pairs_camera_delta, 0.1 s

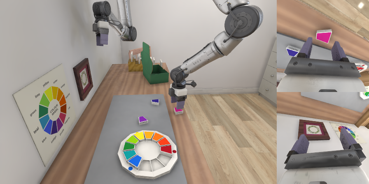R -200 -270 872, -4 98 18, 42 18 -89, 94. L 212 63 868, 4 89 45, 23 43 -87, 58. Base. Camera 514, -4 -89 -45

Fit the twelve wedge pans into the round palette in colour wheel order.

L: position x=+0 y=+5 z=+3 | base forward=+0 left=+0 turn_left=+0.0
